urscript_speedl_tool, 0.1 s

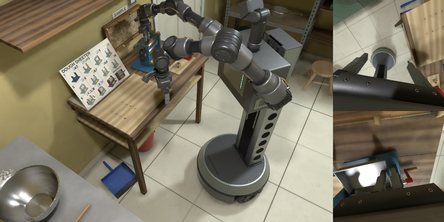R -207 1076 1756, 0 100 -1, 46 1 89, 15. L -60 886 941, 0 100 0, -32 0 95, 110. Base. Camera 1213, -4 73 68, 100 5 0

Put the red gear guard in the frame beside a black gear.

speedl(in_tool([0.001, -0.001, -0.180, 0.00, 0.00, 0.00]), a=5) # right
rq_move(219) # right
speedl(in_tool([0.000, 0.000, 0.000, 0.00, 0.00, 0.00]), a=5) # left
rq_move(0) # left
set_base([0.000, 0.000, 0.00])
